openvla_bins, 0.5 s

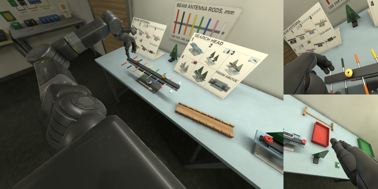R 550 289 32, 2 70 72, 93 -28 25, 30, tips 56 104 75, 27 143 97, 4 153 102, -18 144 97, -40 123 85. L -72 -277 637, 2 61 79, -45 71 -54, 50, tips 15 -14 124, 24 -79 126, 6 -79 125, -10 -41 65, -21 -39 59. Base. Head 45 50. Camera 540, -3 -62 -79

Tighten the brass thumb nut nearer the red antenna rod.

127 128 128 128 128 128 78 128 128 128 128 128 128 128 128 128 128 128 128 128 128 128 86 119 102 129 137 140 132 128 128 128 128 128 128 128 128 128 128 128 128 128 128 128 128 128 128 128 128
